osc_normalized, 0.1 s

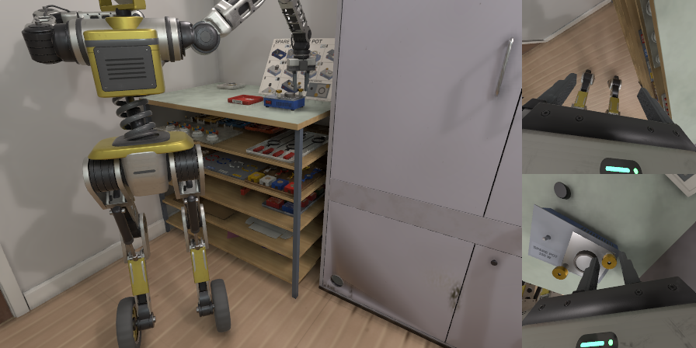R 243 -625 930, 0 0 -100, -14 -99 0, 36. L 403 -1 1003, 0 0 -100, 0 -100 0, 110. Base. Camera -1044 -118 1156, 88 -22 -41, -26 -97 -3

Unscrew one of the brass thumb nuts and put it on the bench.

[-0.001, -0.001, 0.003, 0.000, 0.000, 0.004, 1.00, 0.000, 0.000, 0.000, 0.000, 0.000, 0.000, -1.00, 0.000, 0.000, 0.000]
